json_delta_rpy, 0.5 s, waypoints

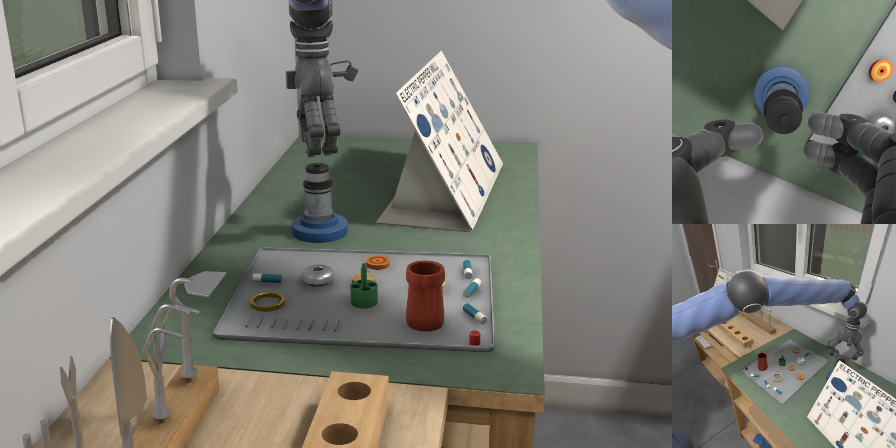R 351 -1133 164, 2 3 -100, 23 97 3, 40, tips 0 -31 157, 15 31 159, -15 31 160. Base. Camera 1051 274 647, -43 -82 -37, -88 48 -3

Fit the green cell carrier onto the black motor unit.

{"arm": {"position": {"x": 15.7, "y": 71.1, "z": 10.0}, "rotation": {"roll": -0.7, "pitch": -0.1, "yaw": 11.3}, "grip": 0.30, "thumb": {"thumb_x": 0.0, "thumb_y": -4.0, "thumb_z": 1.0}, "index": {"index_x": 0.0, "index_y": 2.4, "index_z": 1.1}, "middle": {"middle_x": 0.0, "middle_y": 3.6, "middle_z": 0.0}}}
